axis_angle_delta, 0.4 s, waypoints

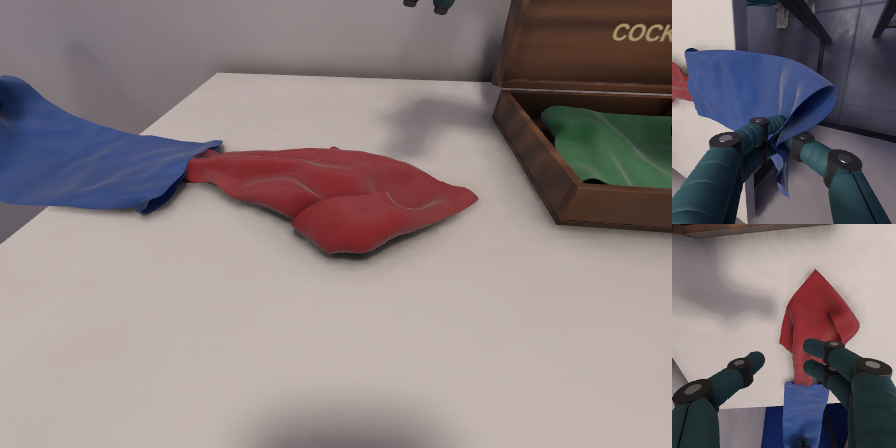R 504 -31 161, 1 17 -98, -100 4 -1, 37, tips 0 -28 145, 12 26 146, -12 27 146. L 483 414 59, -2 -48 -88, 2 88 -48, 0, tips 0 5 145, 12 -5 148, -12 -5 147. Base. Head 6 41. Camera 192 9 182, 75 8 -66, 10 -99 0

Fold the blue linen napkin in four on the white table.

right position: 0.0 0.0 0.0; gripper: 3.7; thumb: 0.0 0.0 0.0; index: 0.0 0.0 0.0; middle: 0.0 0.0 0.0
left position: -0.4 -2.6 3.1; rotation: 0.97 -0.07 -0.22 8.6; thumb: 0.0 -2.5 -1.5; index: 0.0 2.2 -1.2; middle: 0.0 1.8 -1.0
base: 0.0 0.0 0.0
